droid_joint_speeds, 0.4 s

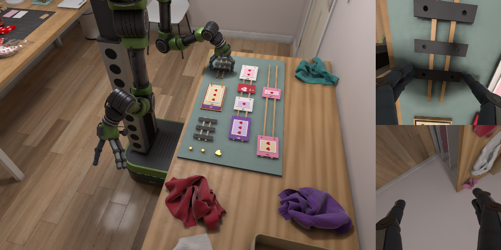R joints 78 5 135 -35 -111 -65, 119 -687 160, 16 -74 -65, 90 -16 41, 126, tips 0 -75 146, 12 74 147, -12 74 147. L joints -20 -12 137 -13 -86 -163, 397 134 31, 0 0 -100, 100 2 0, 100, tips 0 59 145, 12 -58 146, -12 -58 147. Torso joints 584. Base. Camera 574 -1153 985, -20 64 -74, 97 25 -4

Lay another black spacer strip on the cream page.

[0.00, 0.00, 0.00, 0.00, 0.00, 0.00, 0.00, 0.000, 0.000, 0.000, 0.000, 0.000, 0.000, 0.000, 0.000, 0.000, 0.00, -0.01, -0.01, 0.00, 0.01, 0.00, 0.26, 0.000, -0.014, 0.000, 0.000, 0.016, 0.000, 0.000, 0.012, 0.000, 0.000, 0.000, 0.000, 0.000]
